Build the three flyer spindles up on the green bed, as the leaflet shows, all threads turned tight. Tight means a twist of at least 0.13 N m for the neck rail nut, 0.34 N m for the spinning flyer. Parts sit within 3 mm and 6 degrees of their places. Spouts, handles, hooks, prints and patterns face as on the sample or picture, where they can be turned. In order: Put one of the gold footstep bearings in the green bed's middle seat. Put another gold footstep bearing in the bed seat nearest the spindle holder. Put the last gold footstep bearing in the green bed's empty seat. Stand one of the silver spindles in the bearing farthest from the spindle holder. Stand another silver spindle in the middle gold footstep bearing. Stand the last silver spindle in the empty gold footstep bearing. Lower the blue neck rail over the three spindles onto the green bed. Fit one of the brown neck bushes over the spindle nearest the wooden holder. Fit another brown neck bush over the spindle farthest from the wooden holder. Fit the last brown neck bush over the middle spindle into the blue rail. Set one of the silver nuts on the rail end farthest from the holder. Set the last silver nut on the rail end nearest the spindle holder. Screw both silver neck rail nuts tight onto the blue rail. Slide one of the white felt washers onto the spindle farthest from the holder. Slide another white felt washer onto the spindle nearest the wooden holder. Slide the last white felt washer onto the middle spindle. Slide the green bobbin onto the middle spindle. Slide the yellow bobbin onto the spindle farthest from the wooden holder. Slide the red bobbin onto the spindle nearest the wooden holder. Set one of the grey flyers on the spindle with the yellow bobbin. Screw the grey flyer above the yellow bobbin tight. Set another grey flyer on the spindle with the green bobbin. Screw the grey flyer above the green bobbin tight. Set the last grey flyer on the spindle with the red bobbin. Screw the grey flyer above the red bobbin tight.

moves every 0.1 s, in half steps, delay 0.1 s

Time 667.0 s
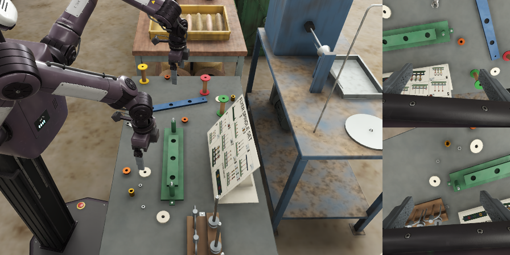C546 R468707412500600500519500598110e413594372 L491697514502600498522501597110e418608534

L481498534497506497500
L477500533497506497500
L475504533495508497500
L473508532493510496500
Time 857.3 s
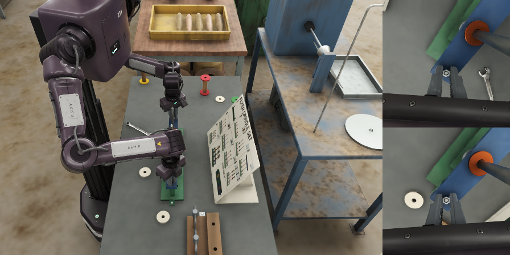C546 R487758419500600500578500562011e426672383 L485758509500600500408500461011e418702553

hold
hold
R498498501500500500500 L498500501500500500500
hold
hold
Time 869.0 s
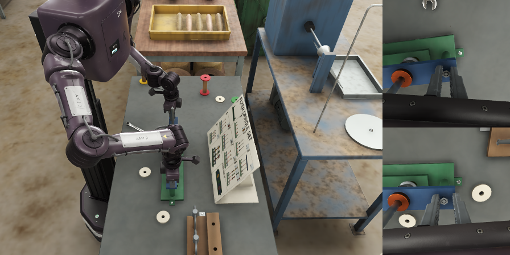C546 R488758419498600501509501400015e436657379 L484758509502600500519500598011e422699574

hold
hold
L498500506502500501500
R500498494498506499500 L498500506502506501500
R500498494498520499500 L498500506502520501500
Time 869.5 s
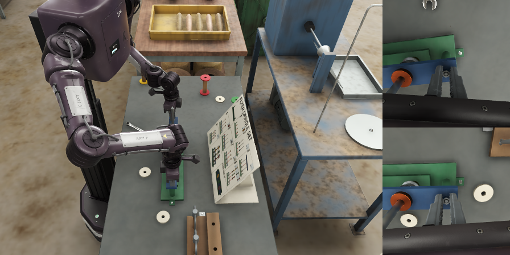C546 R488758419498600501509501400011e436657379 L484758509502600500520500598011e422699574

R500498494498530499500 L499500504502532501500
R499498496498534499500 L499500504502536501500
R499498496498534499500 L499500504502538501500
R499498496498534499500 L499500504502538501500
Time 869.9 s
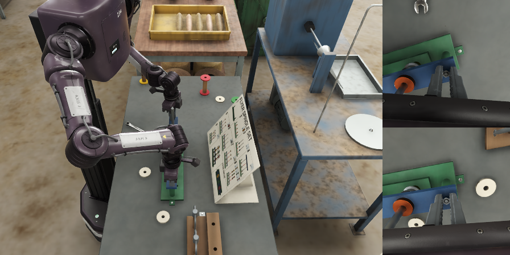C546 R488758419498600501487501401011e435658379 L484758510502600499542500591011e420699573

R499498496498546499500 L497500503502548501500
R501498496498572501500 L498500501500576500500
R501500498498592501500 L498500501500600500500
R501500498498600499500e495508503 L496500501500610500500
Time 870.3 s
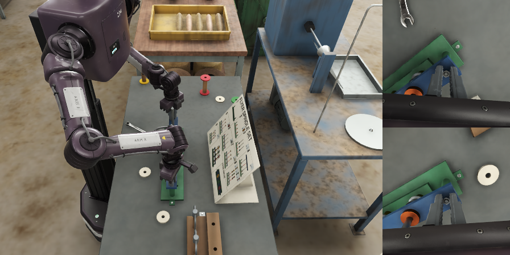C546 R488758419498600502446500416011e434660379 L485758510501600499579500561011e417699571

R501500498498602499500 L496500499500610500500
R502500499498604499500 L494500498500610500500
R502500501498604499500 L492500498500612500500
R504500501498602499500 L492500498500612500500
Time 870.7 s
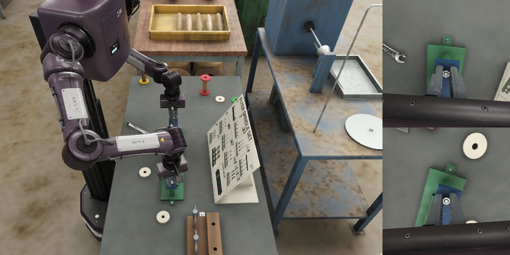C546 R488758419499600502403499476011e431662379 L485758510500600498599499483011e415699567

R504500501498602499500 L490500499500610500500
R506500500498604499500 L488500499500610500500
R506500500499604498500 L488500499501612502500e500504477
R508500500499604498500 L487500501501612502500e499504473
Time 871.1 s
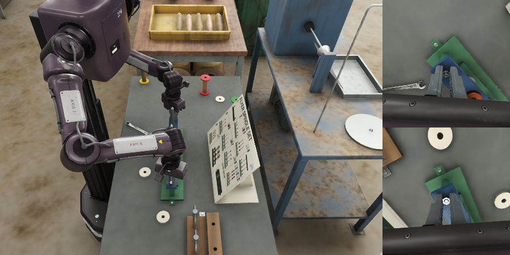C546 R487758419499600502413498550011e428665380 L486759510500600498553498415011e415700564

R509500498499592498500 L485500502501600502500
R509500498499568498500 L485500502501572502500
R509500498497546497500 L484500504503548505500
R511500497497538495500 L484500504503538505500
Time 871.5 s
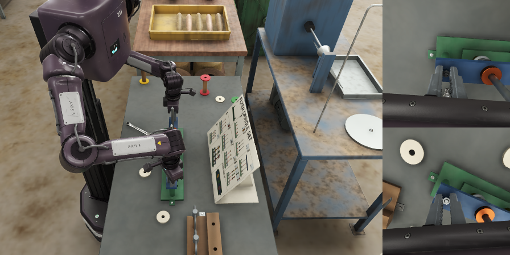C546 R487758419499600502455498589011e427668381 L486759509500600499492499400011e416701560

R511500497497536495500 L486500507503538505500
R511500497497536495500 L486500507503538505500
R511500497497546495500e502502501 L486500507503548505500
R511500497497572495500e501504502 L486500507503576503500
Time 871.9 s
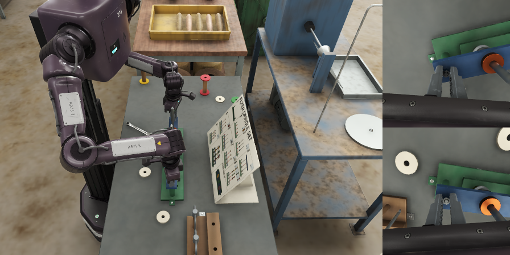C546 R487758419499600501480499598011e427668381 L486759509500600499464499407011e417701558

R512500495497594495500 L485500509503600503500
R510500494497602497500 L487500509505608503500
R510500492497594497500 L487500511505594503500e500500469
R510500492495568495500 L489500512505550503500
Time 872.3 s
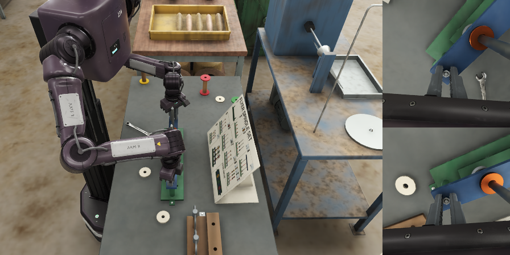C546 R487758419500600501537499593011e426670382 L485759509500600499415500447011e418702554

R510500492495546495500 L489500512
R510500492495538497500 L489500512505502503500
R508500492497536497500
R508500492497536497500
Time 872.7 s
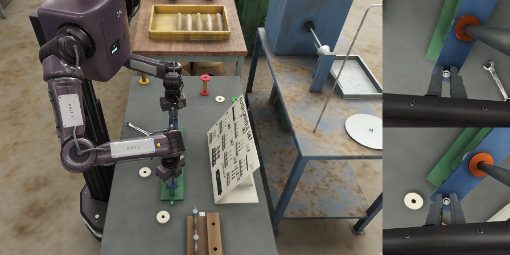C546 R487758420499600501572500569011e425672383 L485759509500600499405500468011e418702553

R509500490495530497500
R509500490495518497500
L489500512503498503500
hold
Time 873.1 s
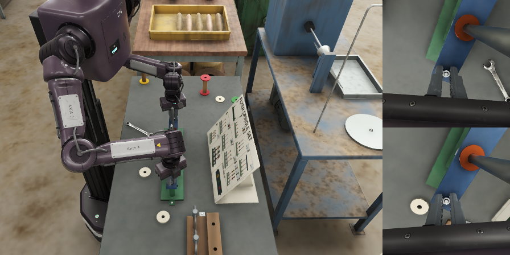C546 R487758420499600501583500556011e425673384 L485759509500600500405500468011e419702553

hold
R498498501500500500500 L498500501500500500500
hold
hold
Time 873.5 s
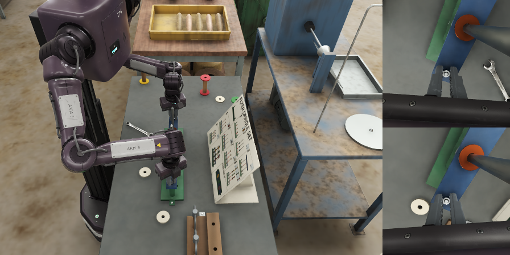C546 R487758420499600501583500556011e425673384 L485759509500600499405500468011e419702553

hold
L499500502500500500500
hold
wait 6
R498498501500500500510 L499500502500500500510
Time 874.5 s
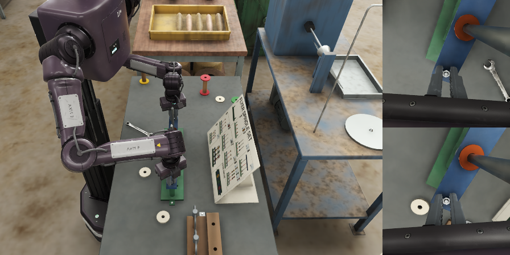C546 R487758420499600501583500556011e425673384 L485759509500600499405500468011e419702553

hold
hold
hold
R499498502
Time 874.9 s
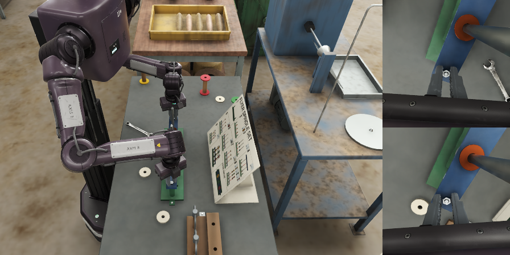C546 R487758420499600501583500556021e425673384 L485759509500600499405500468021e419702553

hold
L498498501500498500500
R505498497497470495500 L494498507503464503500
R508500494497428495500 L489500510503420503500
R506500493499404498500 L489500510501396502500
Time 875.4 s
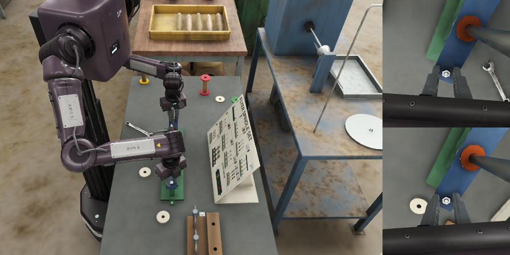C546 R488759419501600500572500569021e425672383 L485759509499600501413499450021e417701554

R502498499499398498500 L496500507500390500500
R499498502501396498500 L499500502500390500500
R499498502500396500500 L499500502500390500500
R499498502500396500500 L498498501500390500500
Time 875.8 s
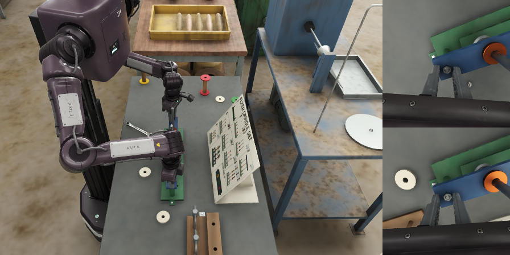C546 R489759418502600500513499599021e426670382 L484759510498600500468499405021e415701558

R499498502500396500500 L498498501501390498500
R498498499500396500500e514482493 L498500501501392498500
R498500499500396500500 L499500502500390500500
R501500498501398498500 L499500504500390500500
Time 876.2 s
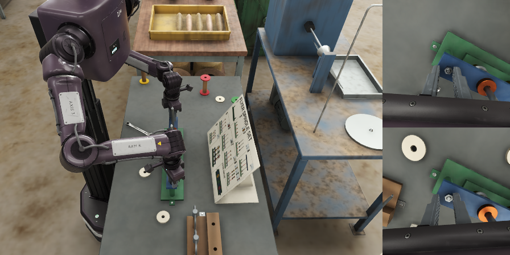C546 R489759419501600502431499573021e429666380 L484759510499600498558499418021e414699565

R501498498499398498500 L499500504500390500500
R501498498498396499500 L499500504500390500500
R501498498500396500500 L499500504500390500500
R500498500500398500500 L499500504500390500500
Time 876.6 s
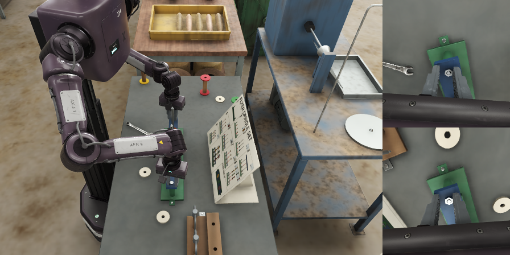C546 R489759418499600503401499513021e430664380 L484759510500600498598499479021e414698568

R500498500501398498500 L499498502500390500500
R499498502501428498500 L499498502500392500500
R498498501500470500500 L499500504500392500500
L499500502500390500500
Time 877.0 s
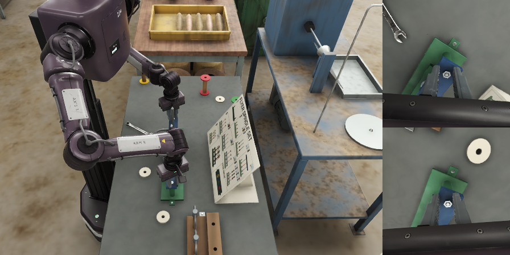C546 R489759418498600502416500445021e433662379 L484759510502600499575499566021e418698573

L499498502500390500500
L497498503500422500500
L497500503500468500500
hold
